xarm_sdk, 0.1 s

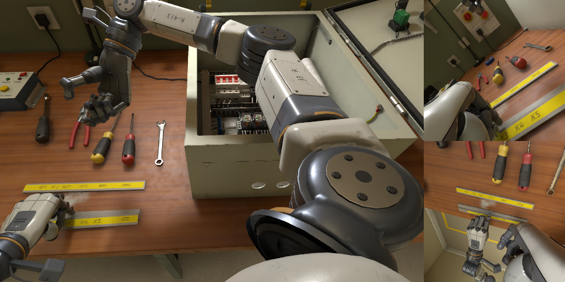R 477 -104 985, -24 97 -1, -1 -1 -100, 28, tips 16 17 107, 16 77 108, 6 44 74, -10 40 66, -21 39 60. L 464 22 766, 25 -25 -93, -66 66 -35, 0, tips 21 -44 80, 18 -48 125, 6 -43 74, -10 -40 67, -22 -39 60. Camera 91 -55 1281, 42 -45 -79, -74 -68 0
right.set_servo_cartesian([477.5, -103.9, 985.4, -90.4, 0.5, 13.6])
right.set_gripper_position(252)
right.move_thumb(16.5, 16.8, 106.6)
right.move_index(16.0, 77.1, 107.6)
right.move_middle(6.2, 43.5, 73.9)
right.move_ring(-9.7, 40.0, 65.8)
right.move_little(-21.4, 39.3, 59.8)
left.set_servo_cartesian([463.7, 22.2, 765.9, -159.2, -0.3, -134.9])
left.set_gripper_position(0)
left.move_thumb(20.7, -44.4, 80.5)
left.move_index(17.6, -47.9, 124.6)
left.move_middle(6.2, -43.4, 74.3)
left.move_ring(-10.1, -40.3, 66.6)
left.move_little(-22.2, -38.7, 59.8)

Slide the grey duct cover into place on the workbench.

right.set_gripper_position(249)
right.move_thumb(16.4, 16.6, 106.5)
right.move_index(15.7, 76.8, 107.6)
right.move_middle(6.3, 43.7, 74.0)
right.move_ring(-9.8, 40.0, 65.7)
right.move_little(-21.0, 39.1, 59.1)
left.set_servo_cartesian([463.5, 22.5, 760.2, -156.7, 0.1, -134.9])
left.move_thumb(21.1, -43.7, 80.5)
left.move_index(17.6, -47.8, 124.8)
left.move_middle(6.2, -43.4, 74.2)
left.move_ring(-10.0, -40.4, 66.5)
left.move_little(-21.6, -38.8, 60.3)
